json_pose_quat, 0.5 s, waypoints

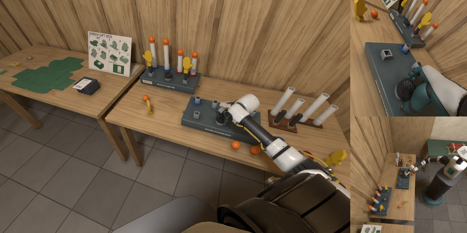R 443 -501 101, -1 -1 -100, 98 -20 -1, 62, tips 15 9 124, 24 85 126, 6 86 126, -10 39 65, -22 39 59. Base. Head -25 48. Camera 64 -40 721, 60 -28 -75, -42 -91 0
{"arm": {"position": [0.443, -0.501, 0.101], "rotation": [0.001, 0.774, 0.634, -0.005], "gripper": 0.062, "thumb": [0.015, 0.009, 0.124], "index": [0.024, 0.085, 0.126], "middle": [0.006, 0.086, 0.126], "ring": [-0.010, 0.039, 0.065], "little": [-0.022, 0.039, 0.059]}, "base": [0.000, 0.000, 0.000], "head": [-0.435, 0.839]}

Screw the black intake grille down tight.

{"arm": {"position": [0.443, -0.503, 0.102], "rotation": [0.000, 0.471, 0.882, -0.003], "gripper": 0.061, "index": [0.025, 0.085, 0.126], "middle": [0.006, 0.084, 0.125], "ring": [-0.010, 0.040, 0.066]}}
